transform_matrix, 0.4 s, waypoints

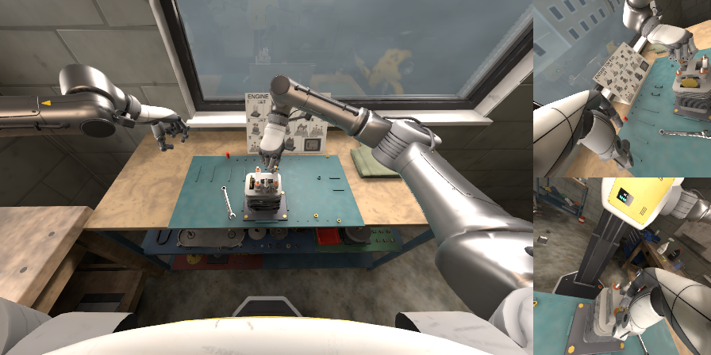R 555 -27 211, -5 -2 -100, -91 42 4, 1, tips 18 38 122, 19 63 123, 7 48 68, -11 47 60. L 581 287 297, 0 0 -100, -81 58 0, 13, tips 16 -30 123, 18 -72 124, 7 -47 80, -11 -44 71. Base. Head 0 50. Camera 134 2 668, 64 0 -77, 0 -100 0
right matrix: -0.419 -0.906 -0.053 0.555 -0.907 0.421 -0.024 -0.027 0.044 0.038 -0.998 0.211; gripper: 0.001; thumb: 0.018 0.038 0.122; index: 0.019 0.063 0.123; middle: 0.007 0.048 0.068; ring: -0.011 0.047 0.060
left matrix: -0.581 -0.814 -0.004 0.581 -0.814 0.581 -0.001 0.287 0.003 0.003 -1.000 0.297; gripper: 0.013; thumb: 0.016 -0.030 0.123; index: 0.018 -0.072 0.124; middle: 0.007 -0.047 0.080; ring: -0.011 -0.044 0.071
base: 0.000 0.000 0.000
head: -0.002 0.873

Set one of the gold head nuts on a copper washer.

right matrix: -0.772 -0.634 -0.050 0.555 -0.634 0.773 0.000 -0.027 0.038 0.032 -0.999 0.210; gripper: 0.000; thumb: 0.017 0.047 0.119; index: 0.020 0.055 0.120
